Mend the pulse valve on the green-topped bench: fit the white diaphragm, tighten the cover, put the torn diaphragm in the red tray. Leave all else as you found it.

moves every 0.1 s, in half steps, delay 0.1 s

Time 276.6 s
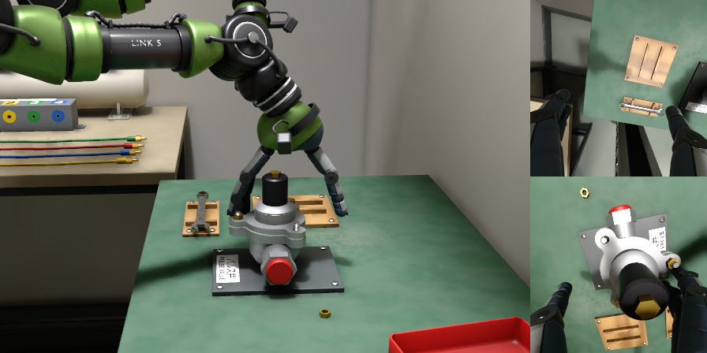C519 R503592487500600500400500504126t500425645i512577645m488566649e412521445 L489566562500600499518499402126t500575645i512426647m488426647e403521555

R473502494i500491503
Ri500495502
Ri500498501
Ri500500501m500501500
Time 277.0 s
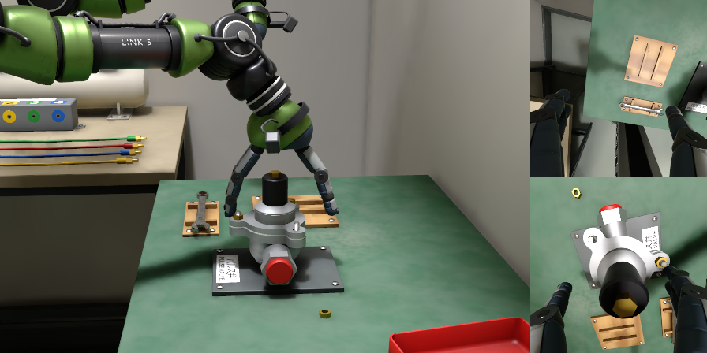C519 R500592487500600500400500505126t500425645i512569648m488573647e410521443 L488566561500600499518499402126t500575645i512426647m488426647e403521554

Ri500501501
R496494495i500501500
R496462498
R496424498i500500499
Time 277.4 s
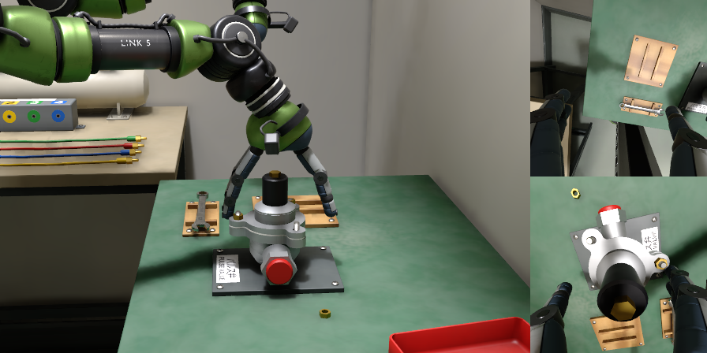C519 R500592486500600500400500504126t500425645i512572648m488574647e409521443 L489566561500600499518499402126t500575645i512426647m488426647e403521554

R497396500i500502499
R498392494500502500500t500504500i500499499m500496500
R496424471500516500500t500512500i500491499m500488500
R495462443500536500500t500512500i500490499 L499498496500502500500
